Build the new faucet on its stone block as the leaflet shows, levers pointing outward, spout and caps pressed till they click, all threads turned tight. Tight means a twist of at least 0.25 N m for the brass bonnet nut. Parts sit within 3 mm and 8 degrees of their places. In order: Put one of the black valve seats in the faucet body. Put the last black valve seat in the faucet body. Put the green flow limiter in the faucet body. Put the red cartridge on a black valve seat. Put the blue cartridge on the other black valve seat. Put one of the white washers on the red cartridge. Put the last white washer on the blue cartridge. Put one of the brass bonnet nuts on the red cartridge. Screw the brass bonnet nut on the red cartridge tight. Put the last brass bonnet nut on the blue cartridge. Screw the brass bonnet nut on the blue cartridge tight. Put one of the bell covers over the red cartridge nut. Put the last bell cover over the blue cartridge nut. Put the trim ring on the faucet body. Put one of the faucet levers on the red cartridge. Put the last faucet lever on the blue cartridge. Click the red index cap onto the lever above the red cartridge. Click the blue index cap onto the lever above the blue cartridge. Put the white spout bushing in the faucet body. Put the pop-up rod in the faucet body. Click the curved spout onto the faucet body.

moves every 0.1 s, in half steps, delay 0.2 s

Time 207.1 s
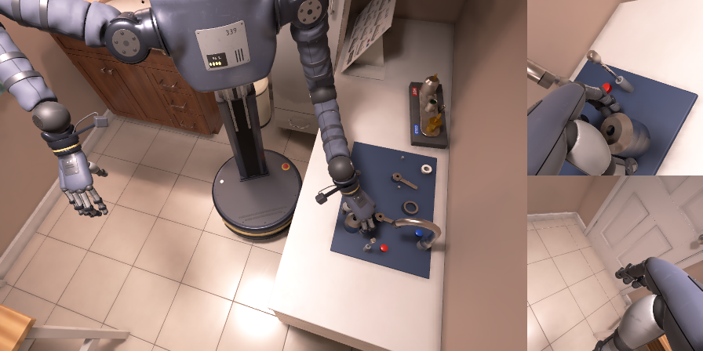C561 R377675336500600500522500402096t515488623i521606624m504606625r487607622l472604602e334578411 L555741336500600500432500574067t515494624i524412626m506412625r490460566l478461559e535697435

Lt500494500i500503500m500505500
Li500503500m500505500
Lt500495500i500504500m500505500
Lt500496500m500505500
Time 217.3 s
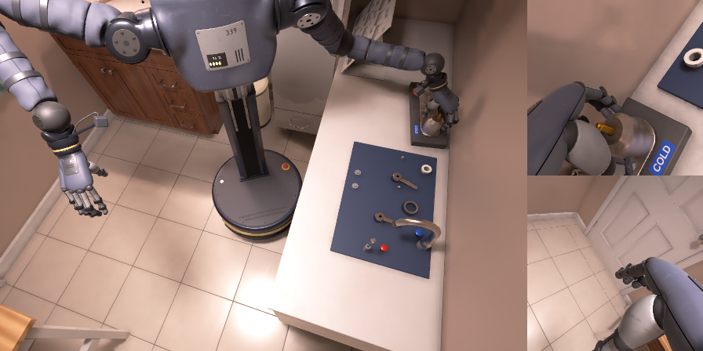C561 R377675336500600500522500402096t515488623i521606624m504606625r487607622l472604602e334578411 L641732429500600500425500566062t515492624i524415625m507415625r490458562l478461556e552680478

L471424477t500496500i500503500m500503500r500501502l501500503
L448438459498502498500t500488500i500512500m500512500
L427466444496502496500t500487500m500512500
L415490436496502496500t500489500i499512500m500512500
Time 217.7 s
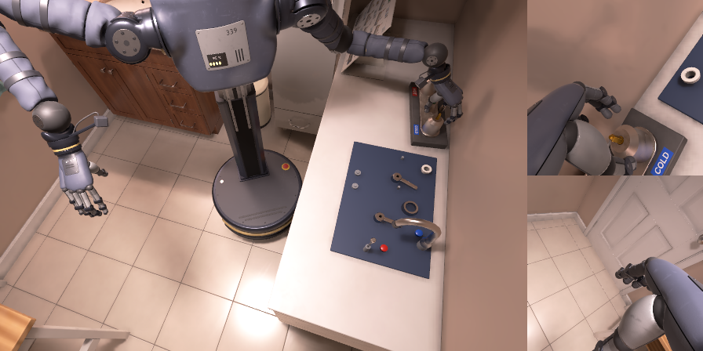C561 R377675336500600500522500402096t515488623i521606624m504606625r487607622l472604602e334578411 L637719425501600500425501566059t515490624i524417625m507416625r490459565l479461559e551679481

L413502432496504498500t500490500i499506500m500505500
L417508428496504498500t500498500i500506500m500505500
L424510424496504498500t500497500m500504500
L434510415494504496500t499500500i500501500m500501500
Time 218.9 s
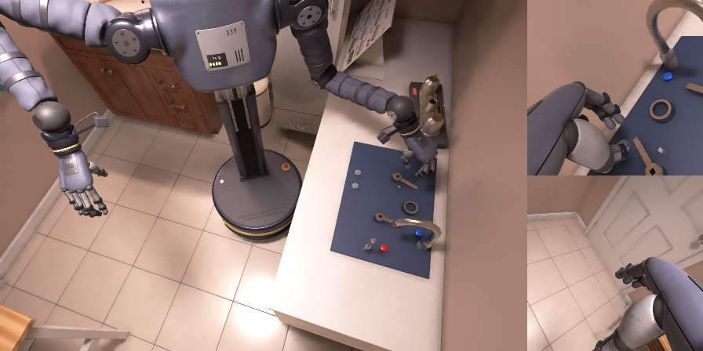C561 R377675336500600500522500402096t515488623i521606624m504606625r487607622l472604602e334578411 L605722369509599491431513571023t515472624i523434625m507434625r490460566l478461560e538695456

L518542423496504496500
L511560446
L506570468498500498500
L503564486
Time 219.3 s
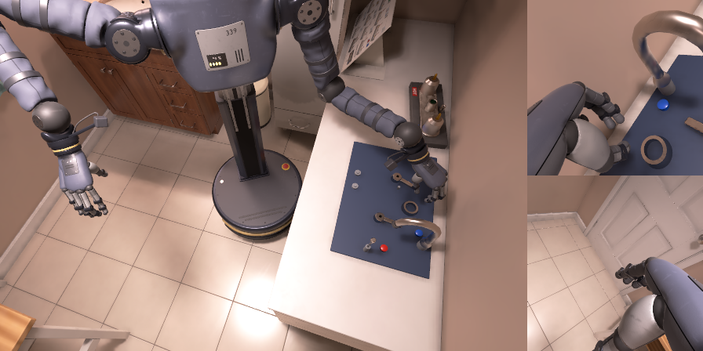C561 R377675336500600500522500402096t515488623i521606624m504606625r487607622l472604602e334578411 L609728350511599488433517572024t515472624i523434625m507433625r490460566l478461560e542696439

L500546496
L500526500
hold
hold
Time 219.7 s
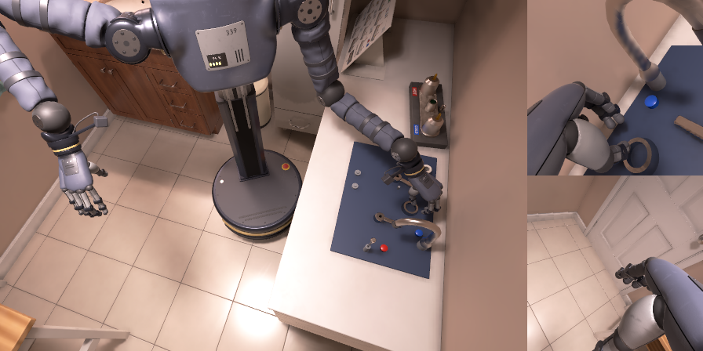C561 R377675336500600500522500402096t515488623i521606624m504606625r487607622l472604602e334578411 L610740347512599488433517572024t515472624i523434625m507433625r490460566l478461560e541696435

hold
L502512502
L502524502
L502528500
L500526500
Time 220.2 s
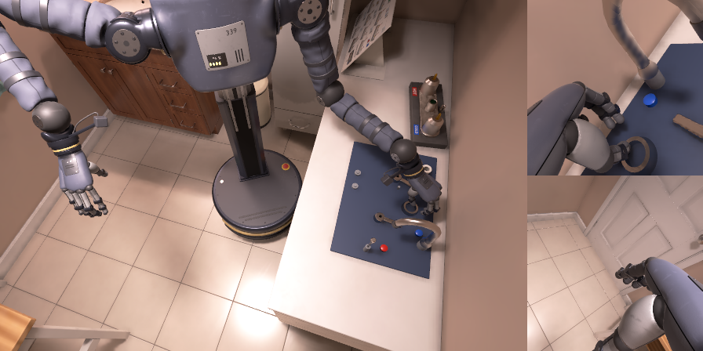C561 R377675336500600500522500402096t515488623i521606624m504606625r487607622l472604602e334578411 L610742347512598487433517572024t515472624i523434625m507433625r490460566l478461560e541696435

L500522500
L500518500
L500510500
hold
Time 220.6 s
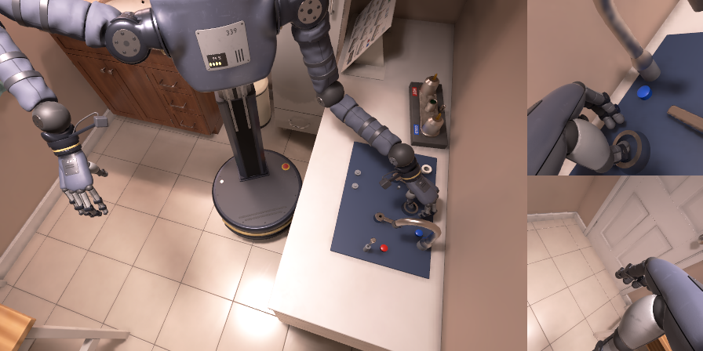C561 R377675336500600500522500402096t515488623i521606624m504606625r487607622l472604602e334578411 L610747347512598487433517572024t515472624i523434625m507433625r490460566l478461560e541696434

hold
Lt500497500i500503500m500504500
Lt500496500i500504500
Lm500505500
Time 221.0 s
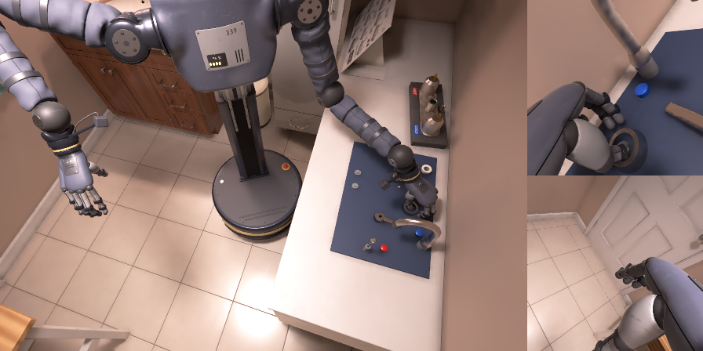C561 R377675336500600500522500402096t515488623i521606624m504606625r487607622l472604602e334578411 L610749347512598487433517572024t515472624i523434625m507433625r490460566l478461560e541696434

Lt500497500i500504500m500505500
Lt500497500i500504500m500505500
Li500504500m500505500
Lt500497500i500504500m500505500
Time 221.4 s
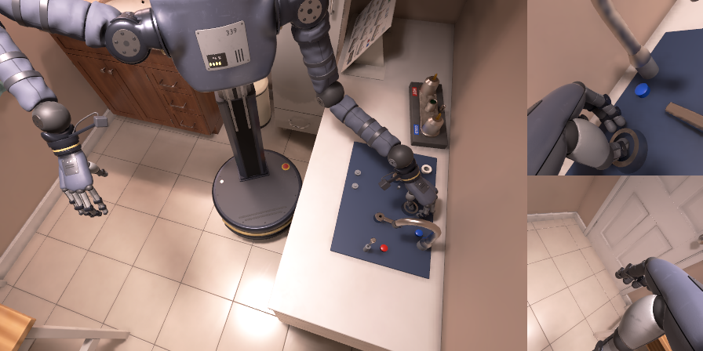C561 R377675336500600500522500402096t515488623i521606624m504606625r487607622l472604602e334578411 L610749347512598487433517572014t515468624i523439625m507440625r490460566l478461560e541696434

Lt500497500i500504500m500505500
Lt499497500i500504500m500501500
Lt499497500i500505500
Lt500497500i500505500
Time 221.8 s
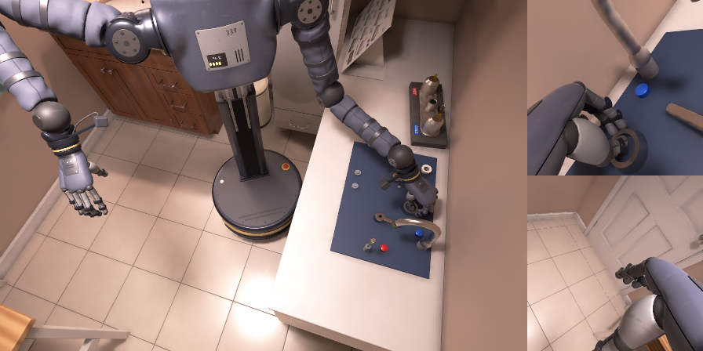C561 R377675336500600500522500402096t515488623i521606624m504606625r487607622l472604602e334578411 L610748347512598487433518572005t516464624i523444625m507445626r490460566l478461560e541696434

Lt500496501i501500500m500499500
Lt500497499i499503499m499502499l501500499
Lt501490496i498506497m499506497r500500498l501500498
Lt502484493i497510496m499509496r500500497l501500497
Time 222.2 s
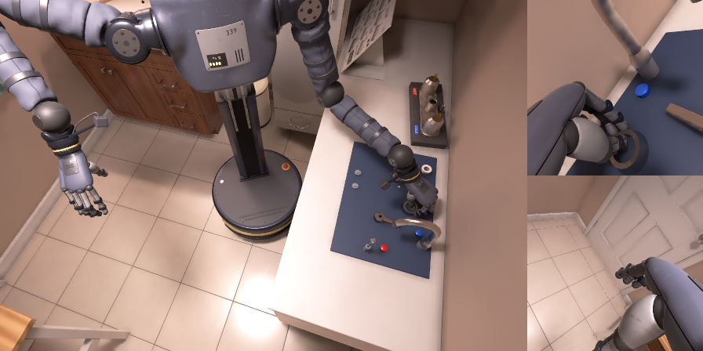C561 R377675336500600500522500402096t515488623i521606624m504606625r487607622l472604602e334578411 L610748347512598487433517572003t515462625i524445626m507444625r490460566l478461560e541696434

Lt502482492i498511495m500509496r500500497
Lt502485494i498509496m500507497r500500497l501500497
Lt501489496i499507497m500505498r500500497
Lt501488496r500500497l500500498
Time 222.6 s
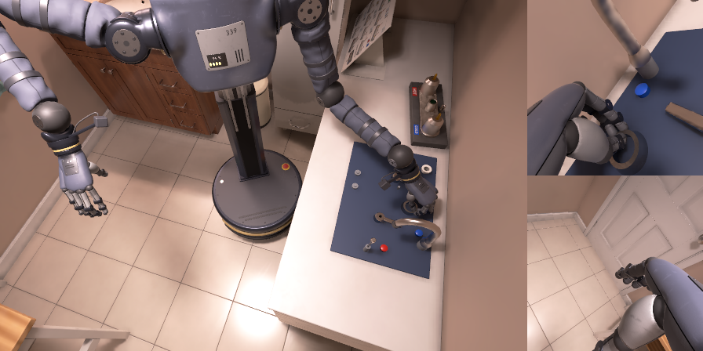C561 R377675336500600500522500402096t515488623i521606624m504606625r487607622l472604602e334578411 L610749347512598487433517572000t515461624i524447625m506446624r490460563l479461557e541696434

Lr500500497l500500498
Ll500500498
Li498506498r500499497l500499498
hold
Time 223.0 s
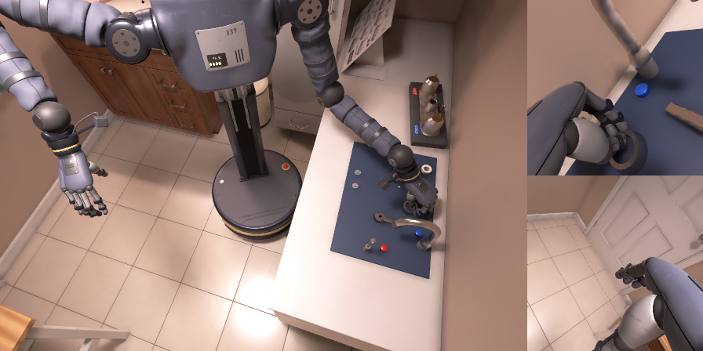C561 R377675336500600500522500402096t515488623i521606624m504606625r487607622l472604602e334578411 L610749347512598487433517572000t515461624i524447625m507446625r490460560l479461554e541696434

L500502498
Lr500499499l500499499
hold
hold
L500486500r499499499l500499499
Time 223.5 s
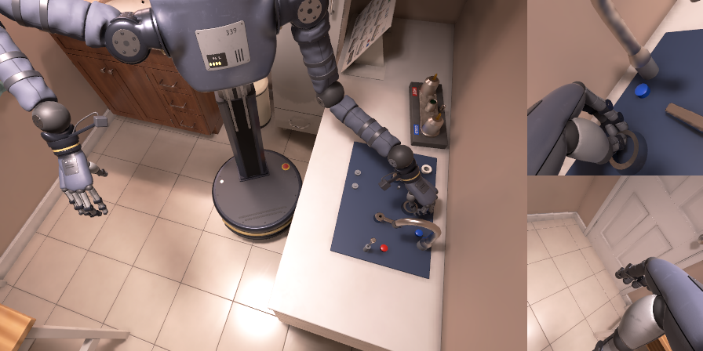C561 R377675336500600500522500402096t515488623i521606624m504606625r487607622l472604602e334578411 L610749347512598487433518572000t515461624i524447625m507446625r490459557l478459552e541696434

L500466500t502486494i498508497m499506497
L502434500t501487496i498507498m499505498r500499499
L502410502
L504396508t502486495i498508497m500506498
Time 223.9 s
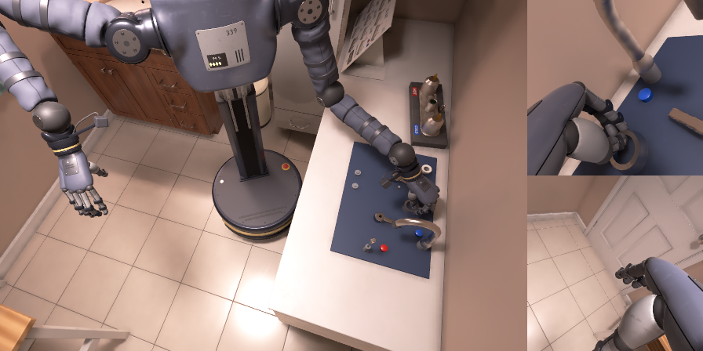C561 R377675336500600500522500402096t515488623i521606624m504606625r487607622l472604602e334578411 L610744347512598487433517572000t515461624i524447625m506446625r490458556l478458551e541696434

L507396520t502483493m500507497
L516414541500492502500t502481492i498509496m500508496
L525440563500484502500
L532464584500478500500
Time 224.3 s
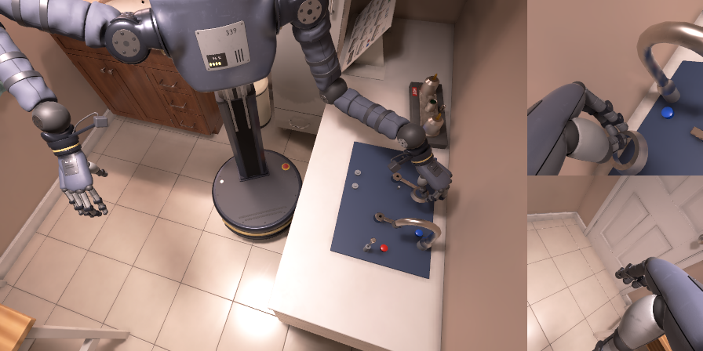C561 R377675336500600500522500402096t515488623i521606624m504606625r487607622l472604602e334578411 L611722350512598487433518572000t515461624i523448626m507446625r490457556l478458551e544695437

L535480596500476500500
L537488602500474500500
L539490604500474500500
L539490602502476500500
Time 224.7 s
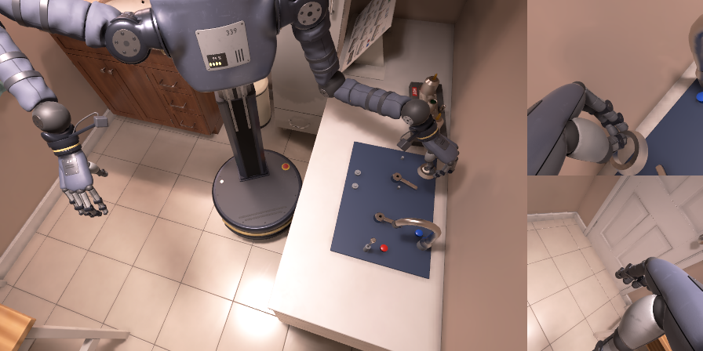C561 R377675336500600500522500402096t515488623i521606624m504606625r487607622l472604602e334578411 L618715368514598489422518559000t515461624i523448625m507446625r490457556l478458551e543695445

L539490602502476500500
L539490602500476500500
L539492602500474500500
L539490602502474500500
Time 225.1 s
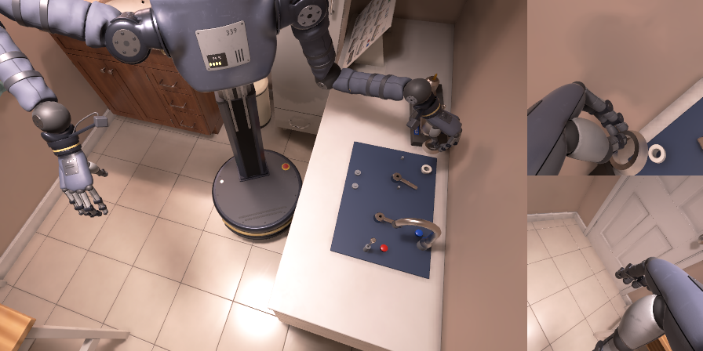C561 R377675336500600500522500402096t515488623i521606624m504606625r487607622l472604602e334578411 L627713391516598492412518544000t515461624i523448625m507446625r490457556l478458551e541694454

L537490602502476500500
L539490602502476500500
L539490602500476500500
L539488602500476500500
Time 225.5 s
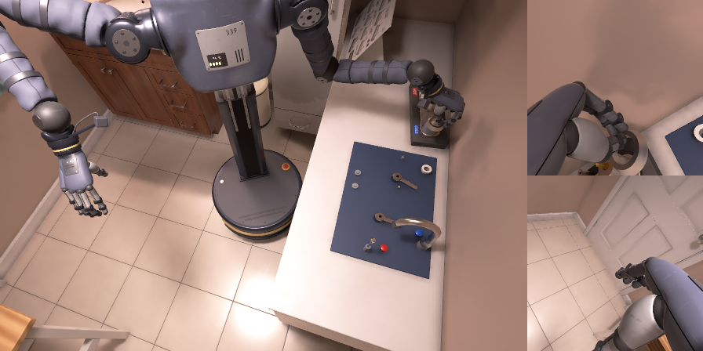C561 R377675336500600500522500402096t515488623i521606624m504606625r487607622l472604602e334578411 L635711413516599495405517527000t515461624i523448625m507446625r490457556l478458551e540693461

L539490602502474500500
L537492598502472500500
L533498592500472500500
L528510577500478498500
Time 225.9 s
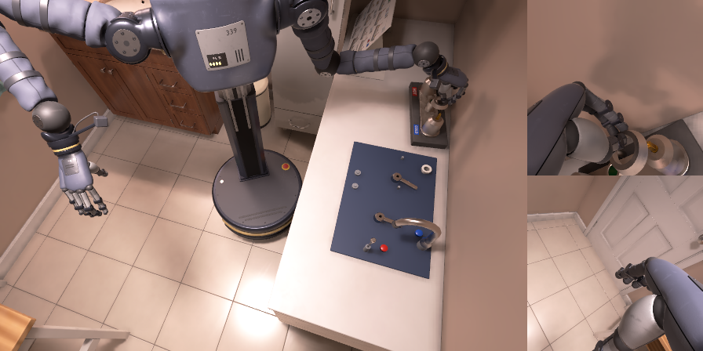C561 R377675336500600500522500402096t515488623i521606624m504606625r487607622l472604602e334578411 L644709435517599498402517509000t515461624i523448625m507446625r490457556l478458551e541691467

L523526561502484498500
L518548545
L512562531
L505560516
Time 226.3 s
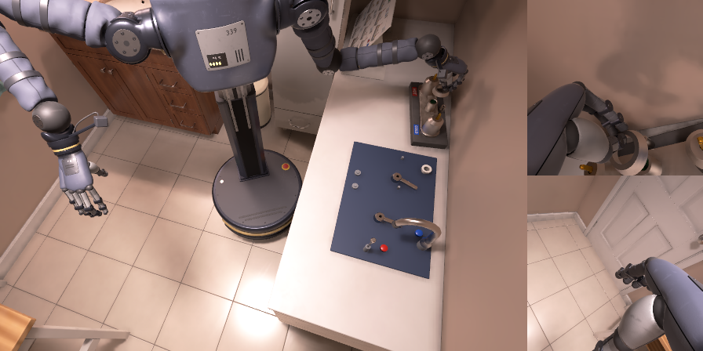C561 R377675336500600500522500402096t515488623i521606624m504606625r487607622l472604602e334578411 L650713451518598501402518494000t515461624i523448625m507446625r490457556l478458551e542690468

L502546504
L500524500
hold
hold
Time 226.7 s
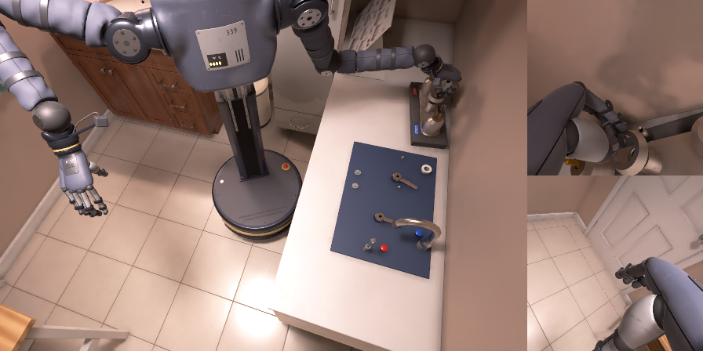C561 R377675336500600500522500402096t515488623i521606624m504606625r487607622l472604602e334578411 L651725454517598501402518494000t515461624i523448625m507446625r490457556l478458551e541691468

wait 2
L498506498502498502500
L498512498502498504500
L498514498502500504500
L500512500
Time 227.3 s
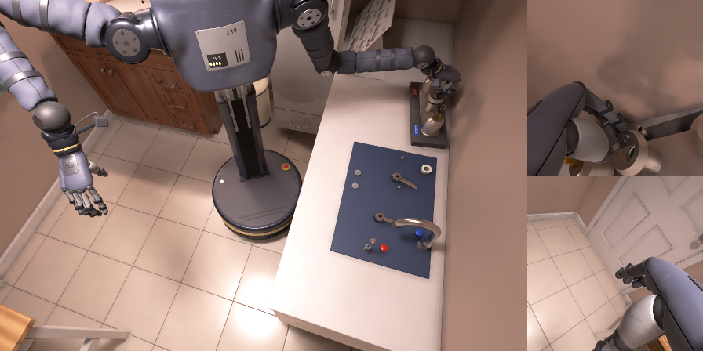C561 R377675336500600500522500402096t515488623i521606624m504606625r487607622l472604602e334578411 L651725454517598502402517494000t515461624i523448625m507446625r490457556l478458551e541691467

L500508500
hold
hold
hold
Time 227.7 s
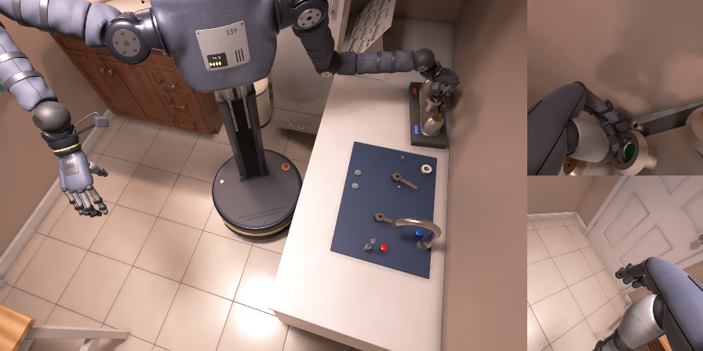C561 R377675336500600500522500402096t515488623i521606624m504606625r487607622l472604602e334578411 L651728454515599503401516494000t515461624i523448625m507446625r490457556l478458551e541691467

L500500500
L500504500
L500508500
L500510500
L500510500
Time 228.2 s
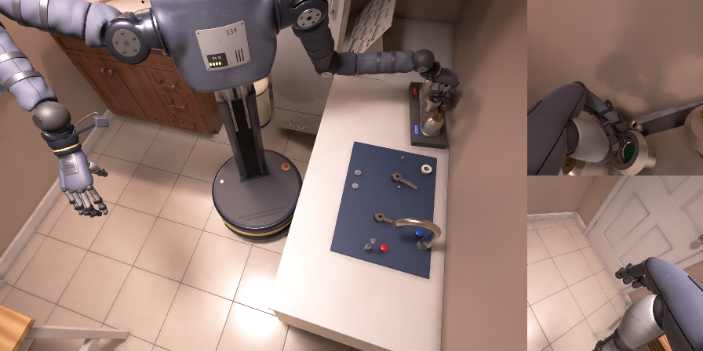C561 R377675336500600500522500402096t515488623i521606624m504606625r487607622l472604602e334578411 L651729454515599503401516494000t515461624i523448625m507446625r490457556l478458551e541691467

L500510500
L498508500
hold
L500506500
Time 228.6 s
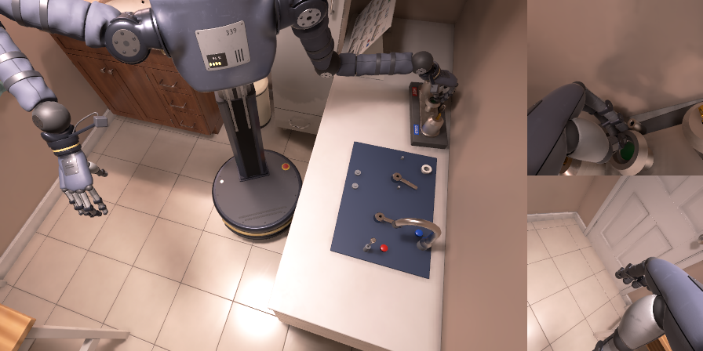C561 R377675336500600500522500402096t515488623i521606624m504606625r487607622l472604602e334578411 L651730454516599503401516494000t515461624i523447625m507446625r490457556l478458551e541691466

hold
hold
Lt502491497i499504499m499505498
L500504500t501500500i500501500m500501500
L500500500t500502500i500499500m500499500
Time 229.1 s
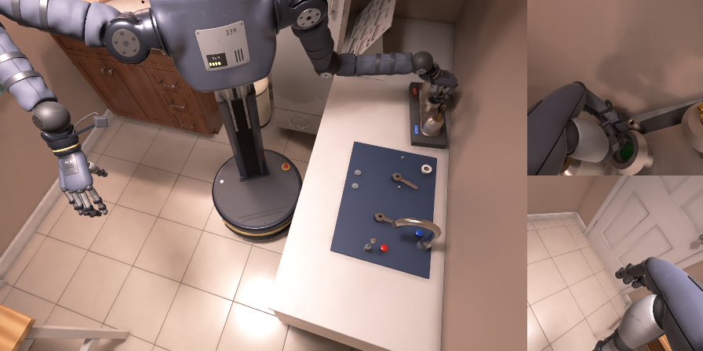C561 R377675336500600500522500402096t515488623i521606624m504606625r487607622l472604602e334578411 L651730454516599503401516494000t515461624i523447625m507446625r490457556l478458551e541691466

L500496500t500503500i500498500m500497500
Lt499504500i500495500m500495500
L500496502t500508500i500489500m500491500r500500503l501502502
Lr500501504l500501503
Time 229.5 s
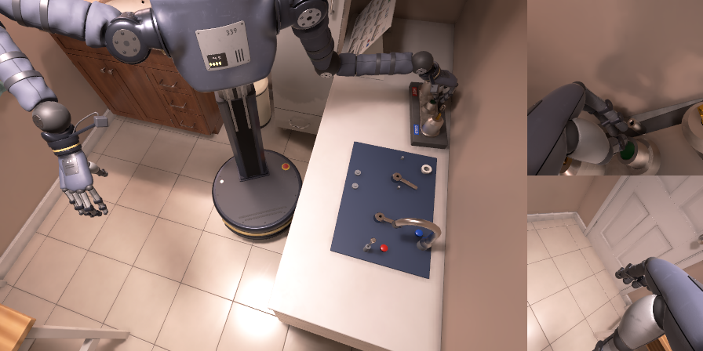C561 R377675336500600500522500402096t515488623i521606624m504606625r487607622l472604602e334578411 L651730453515599503401516494003t515463624i524445626m507444625r490457556l478458551e541691466

Lr500502507l501502506
Li500498500m499498500l500500504
L500498500t500501501r500500503l500500502
L500484500r500500502l500500502
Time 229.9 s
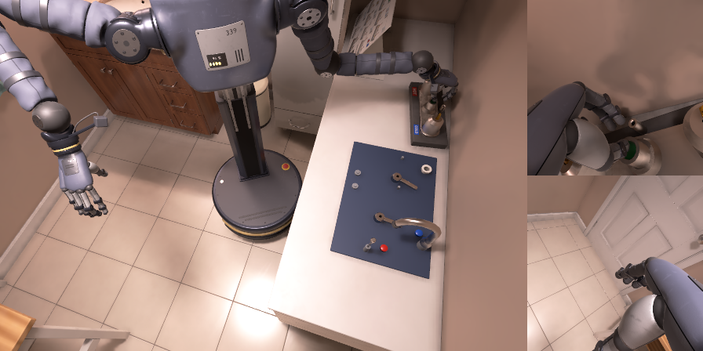C561 R377675336500600500522500402096t515488623i521606624m504606625r487607622l472604602e334578411 L651730454515599503401516494019t515470624i524436626m507436625r490459562l479460556e541691466

L500464500t500504501i500496500m500496500r500500502
L500434498t500512500i500488500m500488500
L496414494500502500500r500500502l500500501
L487426481502510502500
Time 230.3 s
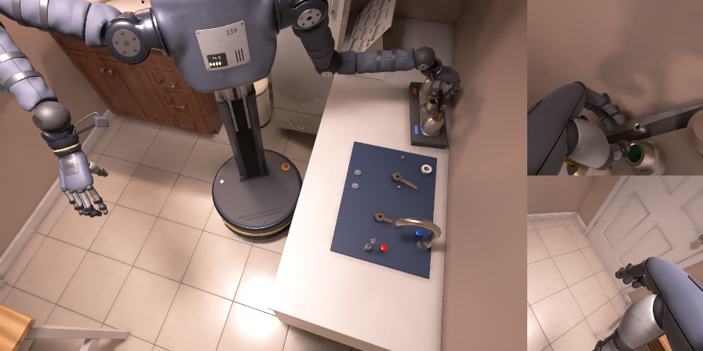C561 R377675336500600500522500402096t515488623i521606624m504606625r487607622l472604602e334578411 L651725454515599503401516494024t515473625i524433626m506433625r490459565l478460558e541691467

L480456469502522504500
L478482467502530504500l501501501
L480496469500534504500
L478504465500538504500
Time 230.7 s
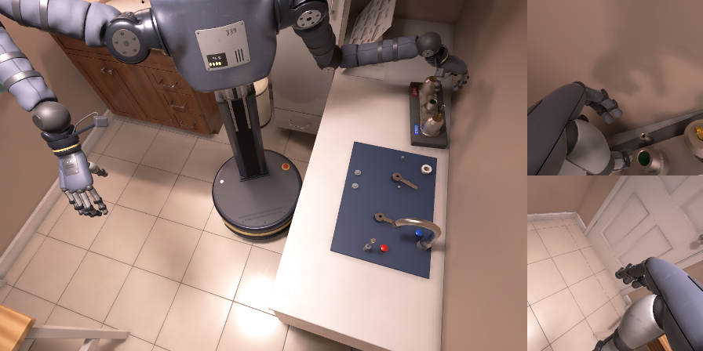C561 R377675336500600500522500402096t515488623i521606624m504606625r487607622l472604602e334578411 L648711449514599502401514505044t515482624i524424626m506424625r490459566l478460559e543689471

L474506461500538504500
L472506459500536504500
L472506457502536504500
L472506457502538504500
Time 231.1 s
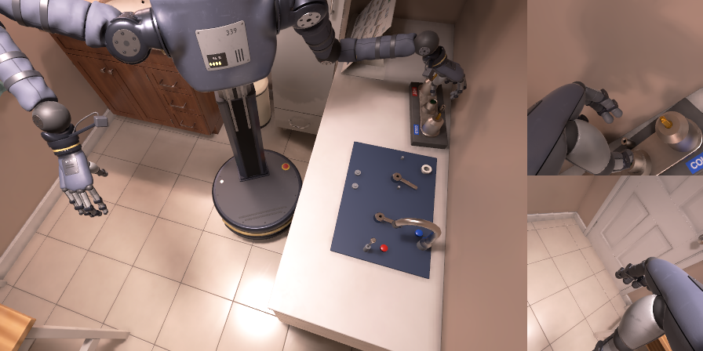C561 R377675336500600500522500402096t515488623i521606624m504606625r487607622l472604602e334578411 L642712441512599499406511532044t515483624i524424626m506424625r490459566l479461560e542686477

L472508459500538506500
L474508459500536506500
L474508459502536504500
L472506457502538504500
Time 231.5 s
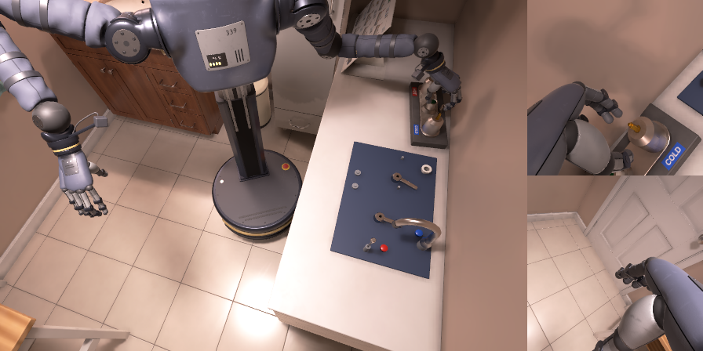C561 R377675336500600500522500402096t515488623i521606624m504606625r487607622l472604602e334578411 L636714432508600498418508556044t515483624i524424626m506424625r490459566l479461560e543683481

L470508456500538506500
L472508459500536506500
L474506459500536504500
L474506457500538504500
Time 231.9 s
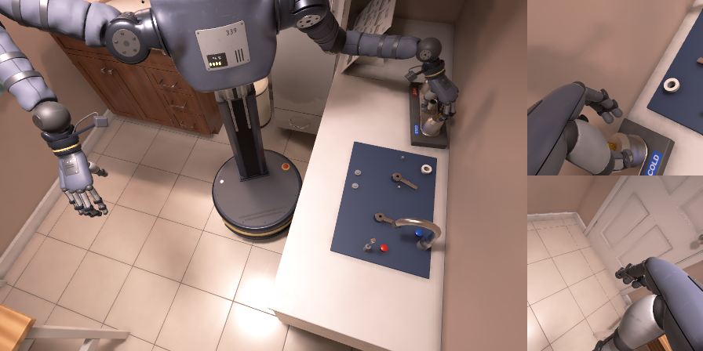C561 R377675336500600500522500402096t515488623i521606624m504606625r487607622l472604602e334578411 L630715422504600497437505577044t515483624i524424626m506424625r490459566l479461560e547680483

L472506457502538504500
L472508457502536504500
L472506457502536506500
L472506457500536506500
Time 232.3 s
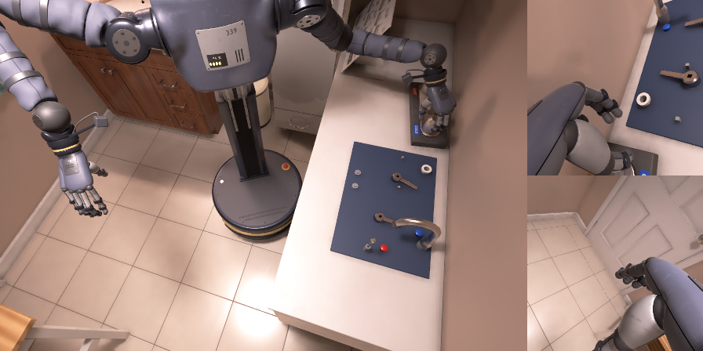C561 R377675336500600500522500402096t515488623i521606624m504606625r487607622l472604602e334578411 L624717413500600498460502592044t515483624i524424626m506424625r490459566l479461560e552678482

L472508459500536504500
L472508459502538504500
L474506457502538504500
L472506457502536504500
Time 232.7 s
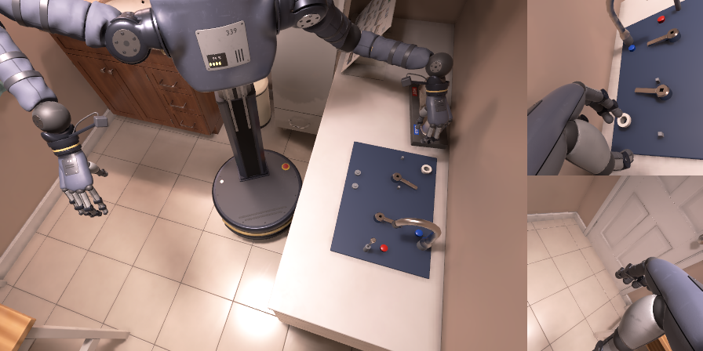C561 R377675336500600500522500402096t515488623i521606624m504606625r487607622l472604602e334578411 L617718404496600499487500599044t515483624i524424626m506424625r490459566l479461560e558676479

L472506457500536506500
L474506459500536506500
L474506461502536504500
L478508465502536504500
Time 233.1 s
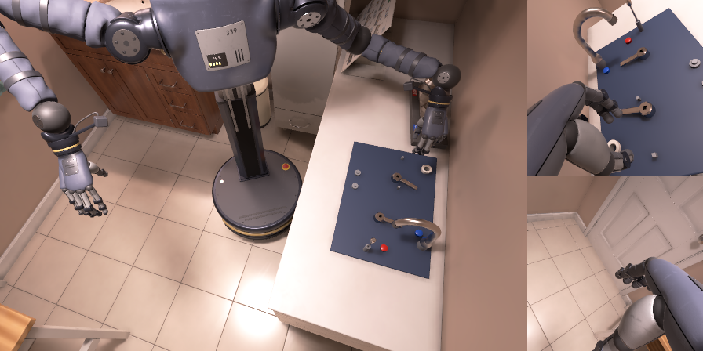C561 R377675336500600500522500402096t515488623i521606624m504606625r487607622l472604602e334578411 L611720395493600502515499599044t515483624i524424626m506424625r490459566l479461560e565675473

L483508471500536504500
L487508477500536504500
L487512481502534504500
L481524473502528504500
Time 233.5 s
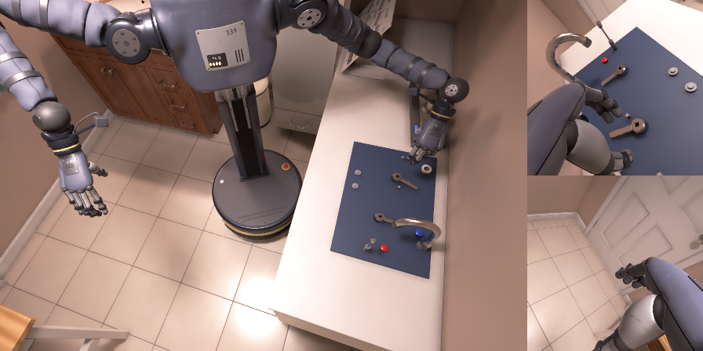C561 R377675336500600500522500402096t515488623i521606624m504606625r487607622l472604602e334578411 L607722388491599505541499591044t515483624i524424626m506424625r490459566l479461560e571673465

L476538465500518502500
L478556467500508502500
L483568475
L493560488
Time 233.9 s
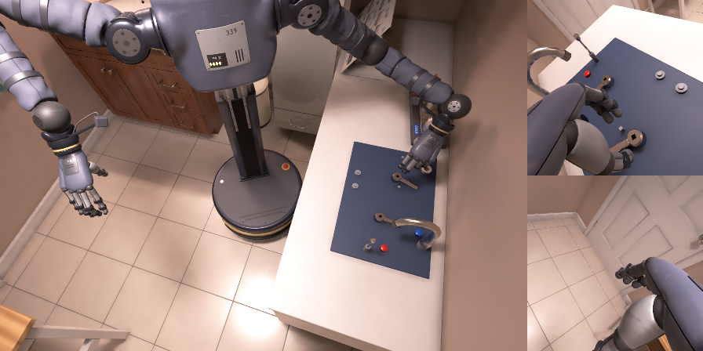C561 R377675336500600500522500402096t515488623i521606624m504606625r487607622l472604602e334578411 L603728382490599508556500583044t515483624i524424626m506424625r490459566l479461560e575673457

L498544496
L500524500
hold
hold
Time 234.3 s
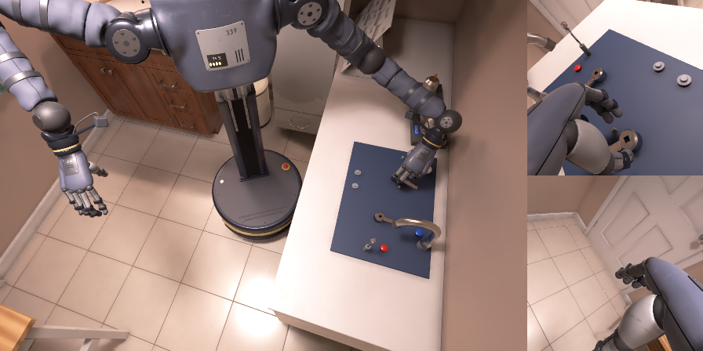C561 R377675336500600500522500402096t515488623i521606624m504606625r487607622l472604602e334578411 L601740379489599508557500582044t515483624i524424626m506424625r490459566l479461560e572676451

hold
L500510500
L500524500498498498500
L500530500
L500528502500498500500
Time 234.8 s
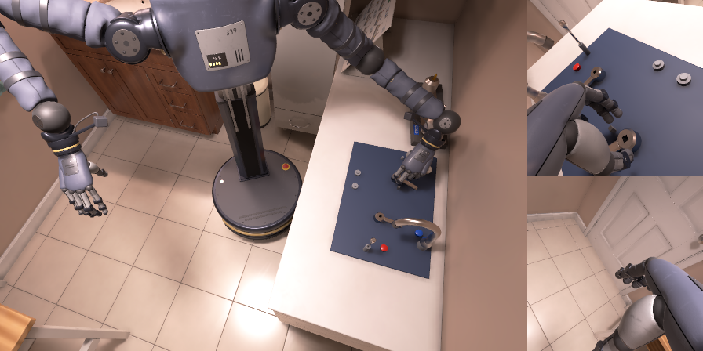C561 R377675336500600500522500402096t515488623i521606624m504606625r487607622l472604602e334578411 L601741379489599508557500582044t515483624i524424626m506424625r490459566l479461560e572677450

L500522500
L500518500
L500510500
L500504500
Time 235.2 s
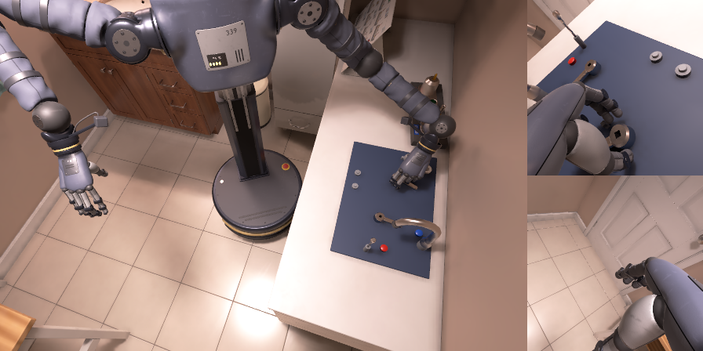C561 R377675336500600500522500402096t515488623i521606624m504606625r487607622l472604602e334578411 L601747379489599507555500583044t515483624i524424626m506424625r490459566l479461560e571678449

hold
Lt500494500i500506500m500505500
hold
Li500506500m500505500
Lt500496500i500506500m500505500
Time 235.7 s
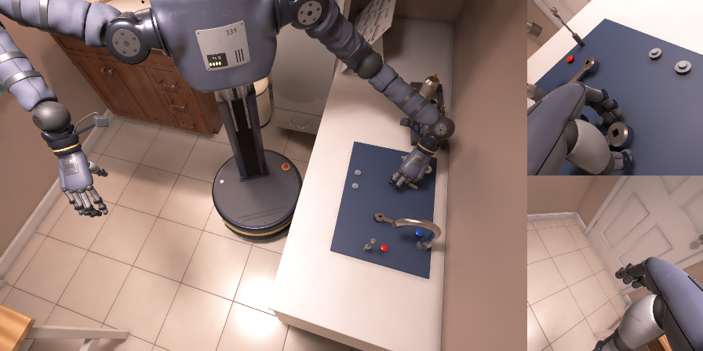C561 R377675336500600500522500402096t515488623i521606624m504606625r487607622l472604602e334578411 L601748379490599507555500583042t515482624i524425626m506425625r490459566l479461560e570679448

Lt500496500i500506500m500505500
Lt500496500i500506500m500505500
Lt500500499i500502500m500505500
Lt500495499i500503499m500502499
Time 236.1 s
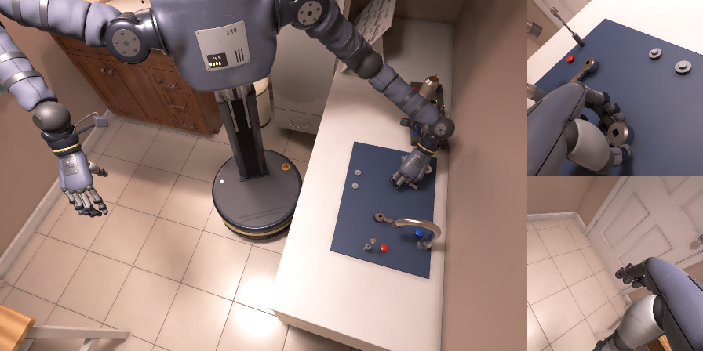C561 R377675336500600500522500402096t515488623i521606624m504606625r487607622l472604602e334578411 L601748379490599507555500583029t515476625i524433626m506432625r490459566l479461560e570679448

Lt501486497i499507498m500505498r500500497l500499498
Lt502479495i499509497m500507497l500500497
hold
Lt502480495i498511497m500509497r500500497l501500498
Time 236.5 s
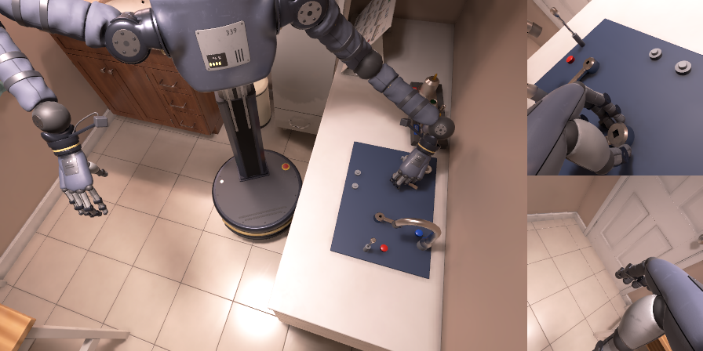C561 R377675336500600500522500402096t515488623i521606624m504606625r487607622l472604602e334578411 L601748379490599507555500583026t515476624i524435626m506434625r490459566l479461559e570679448

Lt502480494l501499498
Lr500500497l501499498
hold
L500490500t502479494i498512496m499510496r499500497l500500498
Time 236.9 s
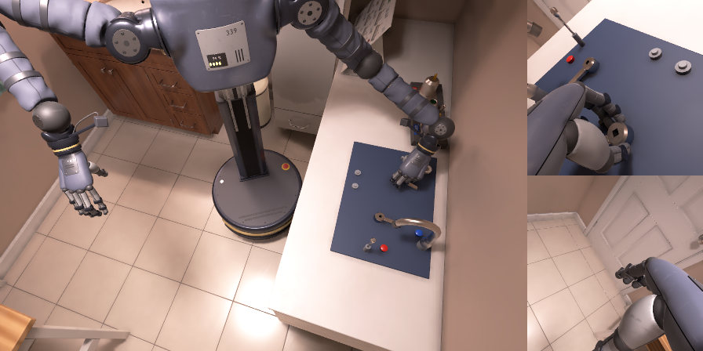C561 R377675336500600500522500402096t515488623i521606624m504606625r487607622l472604602e334578411 L601748379490599507555500583025t515474624i524435626m506434625r490459562l479461556e570679448

L500476500l500500498
L500450500t502478493r500499497l500500498
L500422500l500499498
L502402504
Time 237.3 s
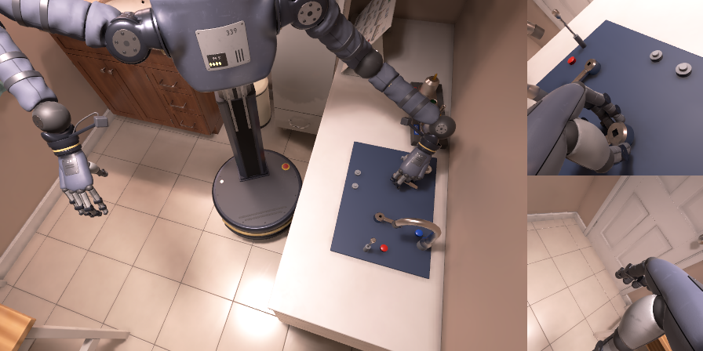C561 R377675336500600500522500402096t515488623i521606624m504606625r487607622l472604602e334578411 L601746379490599507555500583025t515474624i524435626m506434625r490459559l479460553e571678449

L505394512r499499498
L511406523500496500500
L516432535500488500500
L520458543500478500500
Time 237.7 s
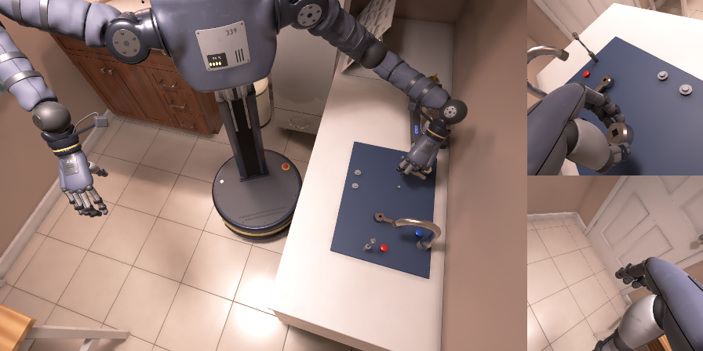C561 R377675336500600500522500402096t515488623i521606624m504606625r487607622l472604602e334578411 L602727380490599507555500583024t515474624i524435625m505434625r490458557l479459552e574673456

L522476543502470498500
L524486547502464498500
L527490557502462498500
L531490564502462496500
